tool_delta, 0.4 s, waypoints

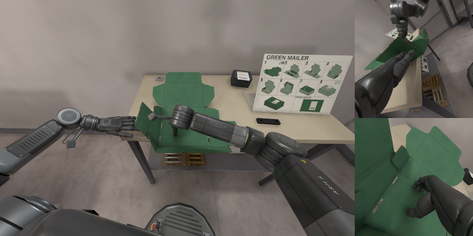R -13 487 384, -7 100 1, 3 -1 100, 63, tips 14 9 124, 21 89 125, 4 86 124, -12 90 122, -27 92 108. L -238 484 331, 34 93 9, -92 35 -15, 30, tips 55 -104 75, 27 -143 97, 3 -155 100, -18 -145 97, -40 -122 86. Base. Head 13 45. Camera 1384, 0 73 68, 100 1 0

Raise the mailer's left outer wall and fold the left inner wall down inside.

R501500462501500500507t500495500i500501500m500502500r500500500l499500500 L481559457498527490499i499500499m501503503r500500500l499501499 B500500500
